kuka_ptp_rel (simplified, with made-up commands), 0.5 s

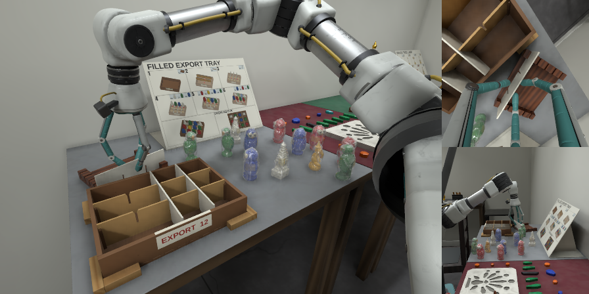R joints 146 26 -113 107 111 -75 78, 663 -48 52, 15 -1 -99, 99 -8 15, 28, tips 0 -20 200, 17 10 200, -18 11 200. Torso joints 127. Base. Camera 197 229 320, 53 -74 -41, -81 -58 -1

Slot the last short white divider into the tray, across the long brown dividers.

GRIP(11.8)
SET_thumb({thumb_x 0.0, thumb_y 15.1, thumb_z -3.1})
SET_index({index_x -4.0, index_y -2.1, index_z 0.2})
SET_middle({middle_x 4.9, middle_y -3.0, middle_z 0.0})
